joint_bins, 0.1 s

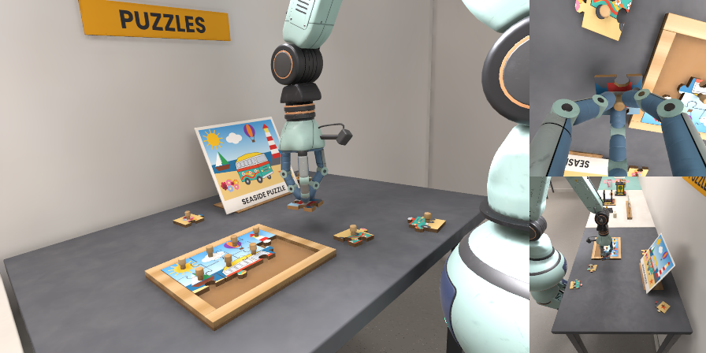R joints 15 15 129 3 29 -73, 339 -94 89, 0 0 -100, 56 83 0, 8, tips 0 -11 146, 12 7 146, -10 6 147. Torso joints 287. Base. Camera 52 515 292, 51 -83 -23, -86 -51 -8

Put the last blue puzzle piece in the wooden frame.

115 129 127 124 128 155 0 128 129 127 127 127 127 129 128 128 128 128 128 128
